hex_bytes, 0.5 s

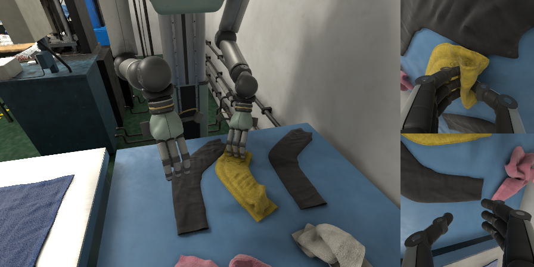R -75 397 366, 14 93 -35, 33 -37 -87, 50, tips 0 -35 145, 23 32 146, 0 33 147, -23 33 146. L 126 513 535, -11 86 -50, 42 50 76, 10, tips 0 12 142, 23 -16 146, 0 -16 145, -23 -15 145. Base. Camera 1378, -1 62 78, 100 2 0

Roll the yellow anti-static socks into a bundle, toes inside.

8008008008008008009A88008008008008008008008008008008008008137D88399207B1805FFF8007E07FF80082380580081A7FB800823804800800800
